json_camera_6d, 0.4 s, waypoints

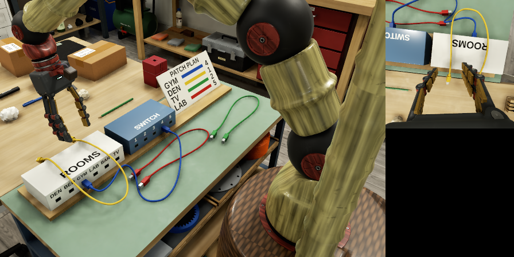R -326 -3 923, 19 84 50, -49 52 -70, 68. Base. Camera 670, 0 -80 -60
{"arm": {"position": [-0.326, -0.003, 0.923], "rotation": [0.851, 0.114, -0.513, -0.490, 0.524, -0.697], "gripper": 0.068}, "base": [0.000, 0.000, 0.000]}

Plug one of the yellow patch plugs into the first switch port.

{"arm": {"position": [-0.350, -0.014, 0.950], "rotation": [0.743, 0.188, -0.643, -0.645, 0.458, -0.611], "gripper": 0.068}, "base": [0.000, 0.000, 0.000]}
